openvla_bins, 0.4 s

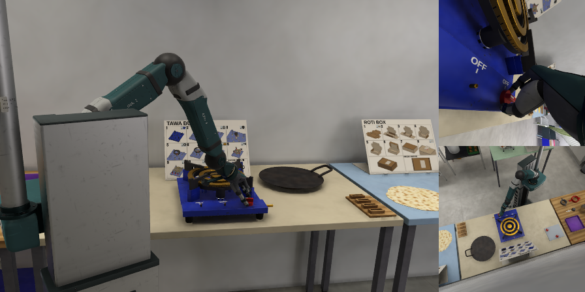R 108 206 1446, 46 89 7, 34 -25 91, 18, tips 15 23 124, 16 68 125, 7 44 65. Base. Camera 1464, 3 -97 -26

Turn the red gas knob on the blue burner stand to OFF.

129 127 128 144 157 172 8 128 128 128 128 128 128 128 129 128 128 128 128
